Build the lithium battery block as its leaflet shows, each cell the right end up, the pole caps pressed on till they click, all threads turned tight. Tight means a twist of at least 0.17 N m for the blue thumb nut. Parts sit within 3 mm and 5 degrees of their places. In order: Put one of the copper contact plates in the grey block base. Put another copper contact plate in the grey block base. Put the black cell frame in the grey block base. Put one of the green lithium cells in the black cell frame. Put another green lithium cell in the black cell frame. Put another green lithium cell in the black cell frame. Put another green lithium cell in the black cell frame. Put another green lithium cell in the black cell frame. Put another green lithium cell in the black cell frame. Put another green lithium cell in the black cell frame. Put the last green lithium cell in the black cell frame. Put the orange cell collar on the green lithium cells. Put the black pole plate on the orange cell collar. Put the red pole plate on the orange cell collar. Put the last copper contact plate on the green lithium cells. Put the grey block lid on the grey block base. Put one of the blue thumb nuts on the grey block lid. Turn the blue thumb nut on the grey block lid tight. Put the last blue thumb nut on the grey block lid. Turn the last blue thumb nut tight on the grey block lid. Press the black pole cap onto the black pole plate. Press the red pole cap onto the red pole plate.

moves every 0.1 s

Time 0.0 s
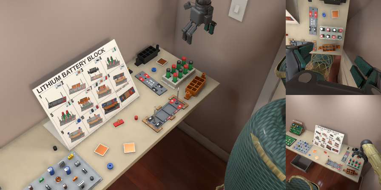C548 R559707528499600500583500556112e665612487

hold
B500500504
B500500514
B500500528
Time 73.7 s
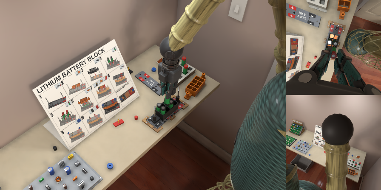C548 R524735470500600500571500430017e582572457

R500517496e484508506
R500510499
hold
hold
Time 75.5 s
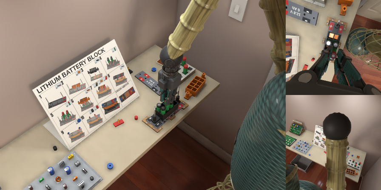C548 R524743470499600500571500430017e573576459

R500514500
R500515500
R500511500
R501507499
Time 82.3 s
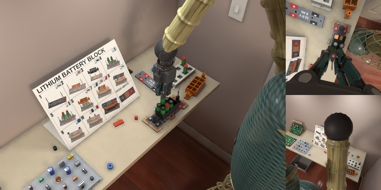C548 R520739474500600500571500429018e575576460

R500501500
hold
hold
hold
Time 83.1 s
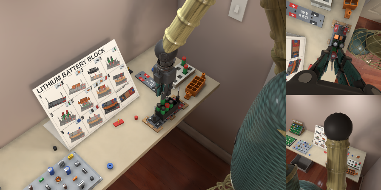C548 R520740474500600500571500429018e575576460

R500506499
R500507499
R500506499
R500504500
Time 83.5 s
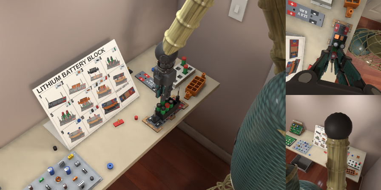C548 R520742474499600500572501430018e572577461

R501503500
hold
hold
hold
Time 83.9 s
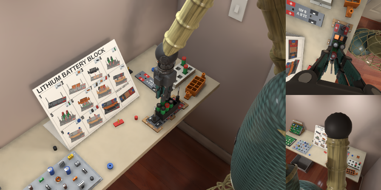C548 R520743474499600500572501430018e572578461

R500507499
R500514500
R499515500
R499512500
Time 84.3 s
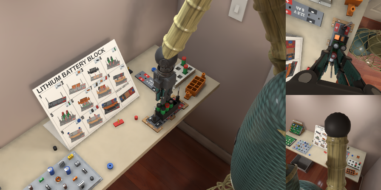C548 R520748474499600500571500430018e567580462

R501507499
R501503499
R500501500
R500501500500500500510
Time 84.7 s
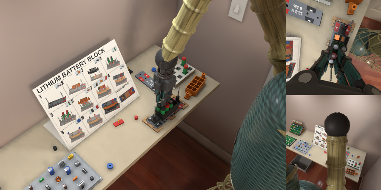C548 R520750474499600500571501430018e565581462

R500500500500500500509
hold
hold
R500499500
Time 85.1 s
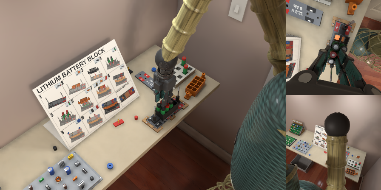C548 R520750474499600500571501430027e565582462

R500488500e512493503
R501476502e524487501
R506470510e531484502
R512472519e533485507
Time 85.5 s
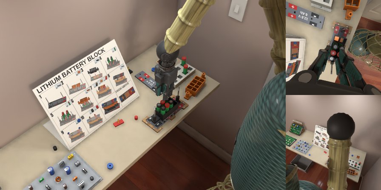C548 R522740477499600500571501430027e574577463

R516484530e526491516
R519497537
R522505543500500499500
R525508546
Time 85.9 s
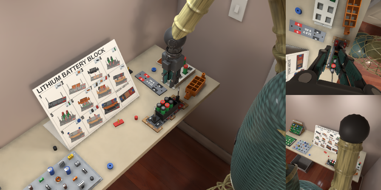C548 R530739494499600499572500430027e583575473

R526510548
R526510548e512507535
R526510548e513508535
R526510548501499499500e513509532
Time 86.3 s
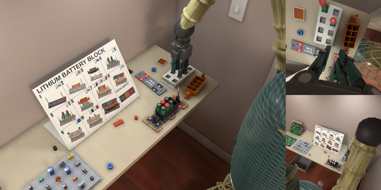C548 R541743515499600499572500430027e589578489

R525510546
R523509543
R518507534
R513505525
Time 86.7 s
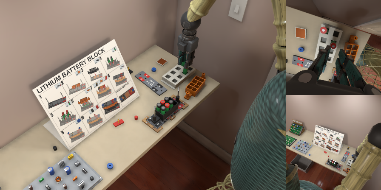C548 R549746530499600499572500431027e595582501

R508503515
R503501507
R501500502
hold
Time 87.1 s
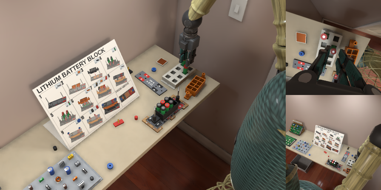C548 R551747535500600500572500431027e596582503

hold
R500500500
hold
hold
R500507500
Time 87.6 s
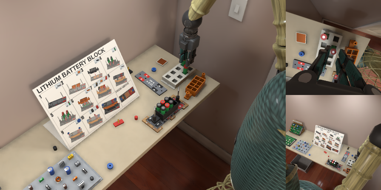C548 R551747535500600500572500431027e596582503

R500514500
R500516500
R500512500
R500507499e497505506
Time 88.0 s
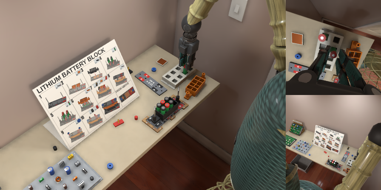C548 R551754535500600500572500431027e591586506

R500503499
hold
R500501500
R500500499500500500482
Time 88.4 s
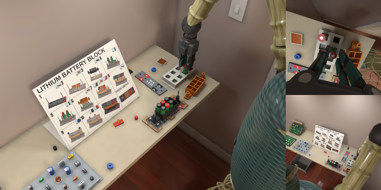C548 R551754535500600500572500431027e591587507

hold
hold
hold
R499498500
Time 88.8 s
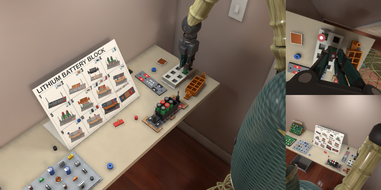C548 R551754535500600500572500431018e591587507

R499487500
R500475499
R499466494
R496465488
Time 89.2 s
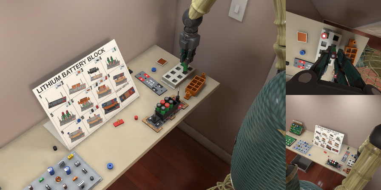C548 R551745534500600500572500431017e597581502

R492470478e514482474
R489477468e507485472
R486480459e501486467
R484479453e500485464
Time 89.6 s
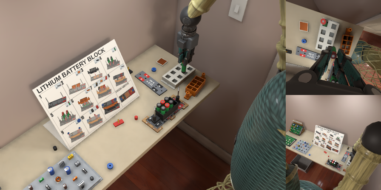C548 R546733519500600501572500431017e600574488

R483479450500501500500e501486463
R483480449
R483480450
R483481451
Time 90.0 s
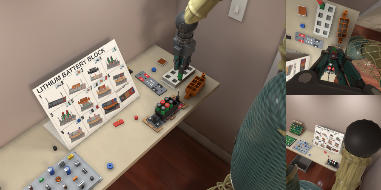C548 R540726500500600501571501430017e600568470

R483489452e500494474
R484501455
R488519467
R492534479
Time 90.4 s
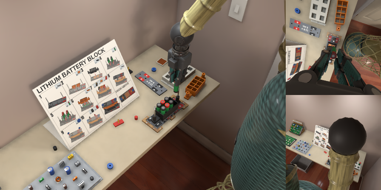C548 R534728480500600501571500430017e595567459

R496537490
R499530497
R500518499
R500509499
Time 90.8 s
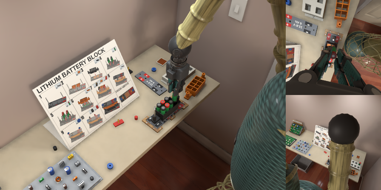C548 R533739479500600500571500430017e582573462

hold
hold
hold
R501500500
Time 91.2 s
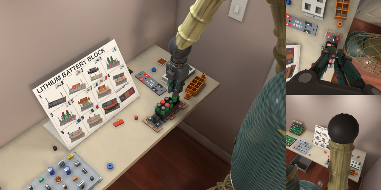C548 R533739479500600500572500430017e581573462

hold
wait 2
R500503500
R501507500
R501508500
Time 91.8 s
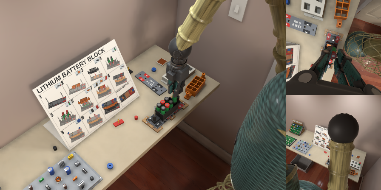C548 R533741479500600500572500430017e580574463

R500506500
R500503500
R500502499
hold
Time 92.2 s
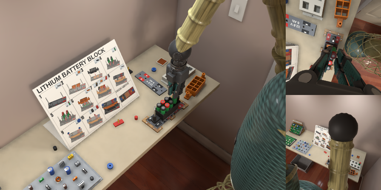C548 R533743479500600500572500430017e578575464

R500501500
hold
hold
hold
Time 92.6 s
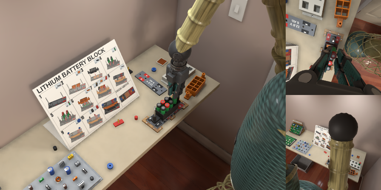C548 R533743479500600500572500430017e578575464

R500507499
R500513499
R500515500
R500511500
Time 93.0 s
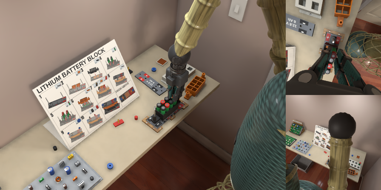C548 R533749479500600500571500430017e573578465

R500507500
R500503500
R500502500
R500501499500500500510
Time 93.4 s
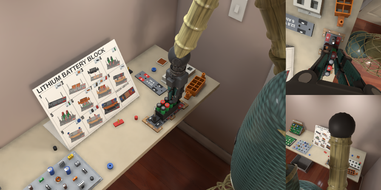C548 R533750479500600500571500430017e571579466

R500500499500500500509
hold
hold
R500498500
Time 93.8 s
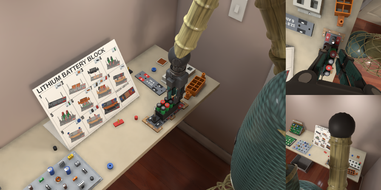C548 R533750479500600500572500430027e571579466

R501489501e513493499
R501478502e523488497
R503471509e531484498
R505471518e533486503
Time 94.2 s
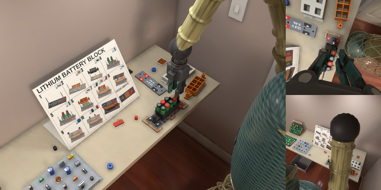C548 R534741482500600500572500430027e579574465

R507482528e525493513
R509494536e515500522
R510503543e508504529
R511507547e506507532
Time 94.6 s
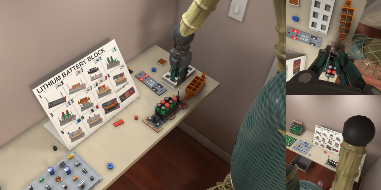C548 R538738498500600500572500430027e588573474

R513508549e505509533
R513509550e506510533
R513509550
R512509549
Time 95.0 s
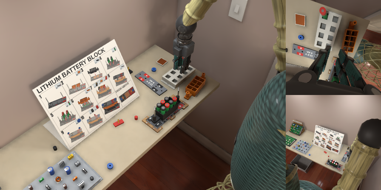C548 R543742520500600499571500430027e592578490

R512508549
R513508549e510513532
R512508547
R511508543501499500500
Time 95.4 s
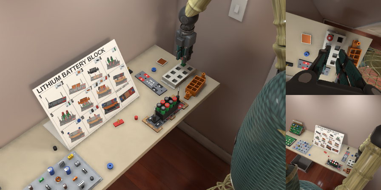C548 R548745540500600499572500430027e596583504

R508506533
R505504523
R503502513
R502501506
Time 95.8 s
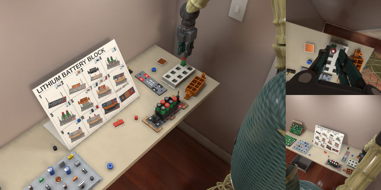C548 R550747549500600500572500431027e598586511

hold
R500500500
hold
hold
hold
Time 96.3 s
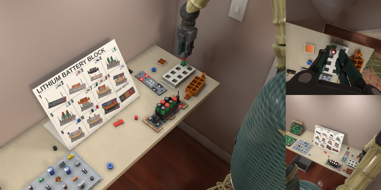C548 R550747550500600500572500431027e598586511

R500507499
R500514500
R500516500
R500512500
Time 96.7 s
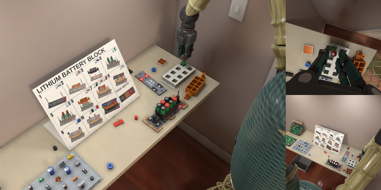C548 R550752550500600500572500431027e595589513

R500507499
R500503499
hold
R500500500
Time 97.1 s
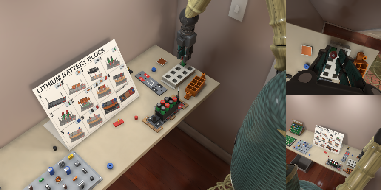C548 R550754550500600500572500431027e594590514

R500500500500500500482
hold
hold
hold
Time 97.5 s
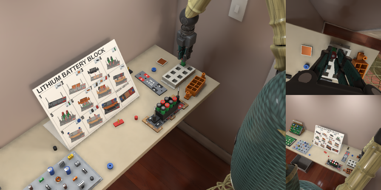C548 R550754550500600500572500431018e593590514

R500493499e508497500
R500481499e515490494
R499471497
R498465492
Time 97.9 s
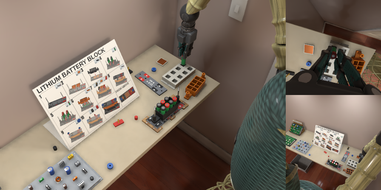C548 R550749550500600500572500431017e598586511

R495468484
R491475474
R487481464
R484483455e498485470
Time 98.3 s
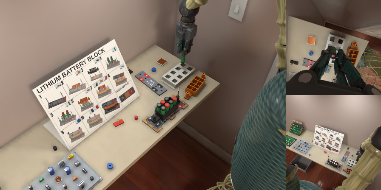C548 R546736539500600501572501431017e601579499

R483482451499501500500
R483482450
R483482450
R483483449e500488465
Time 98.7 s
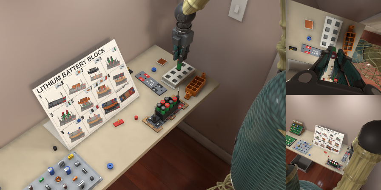C548 R540729518500600501572500430017e599572483

R483483449e502489467
R483483450e502491468
R483488452e498493470
R484498453e491497475
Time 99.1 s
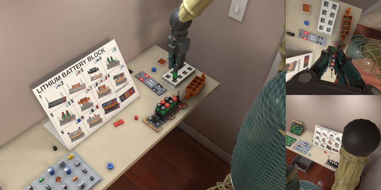C548 R533722496500600501572500430017e598568467

R486513461e481503486
R490530473e469510498
R494537486e465514507
R497533495e470513511
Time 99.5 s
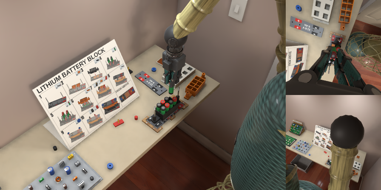C548 R529732484500600500572500430017e586571463

R500523499e479510510
R501512500e489506506
R501505500e495503502
Re498501500
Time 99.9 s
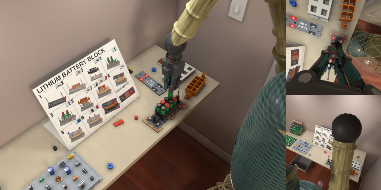C548 R529739483500600500572500430017e580574466

hold
R500500499
hold
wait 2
R500503500
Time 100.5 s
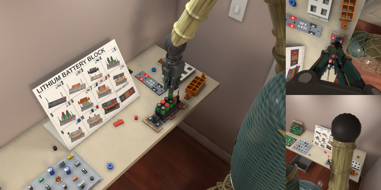C548 R529739483500600500572500430017e580574466

R500507500500501501500
R500508500
R500506500
R500503500
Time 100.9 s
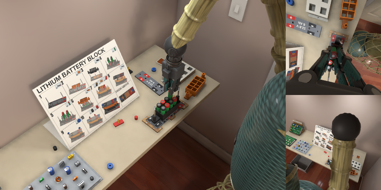C548 R529742483499600500571500430017e577576467

R500502499
hold
R500501500
hold
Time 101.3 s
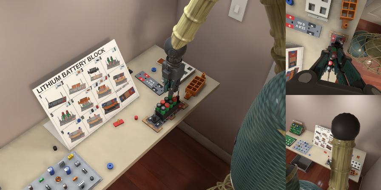C548 R529743483499600500571500430017e576576467

hold
hold
R500507499
R500513499
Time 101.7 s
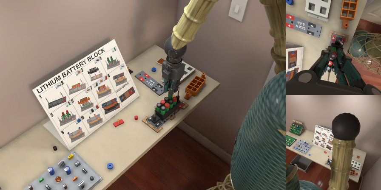C548 R529744483499600500571500430017e575577468

R499515500
R499512500
R500507499
R501503499
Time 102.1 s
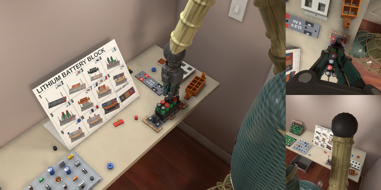C548 R529750483499600500571500429017e570580469

R500501500
R500501500500500500510
R500500500500500500509
hold
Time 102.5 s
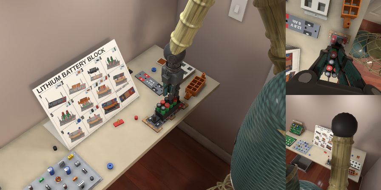C548 R529750483499600500571500430026e570580469

hold
R500498500
R500488500
R502477501500500500506e523487495
